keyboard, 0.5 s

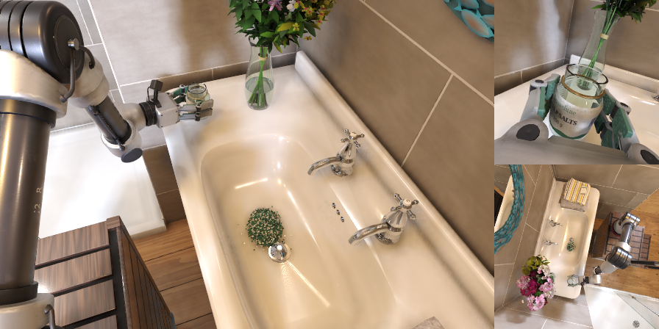R -128 615 763, 81 17 57, 57 6 -82, 66. Camera 1522, 1 76 65, 100 -1 0

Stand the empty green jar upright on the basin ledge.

> a6 f23 w7 k2 q1 l1 x14
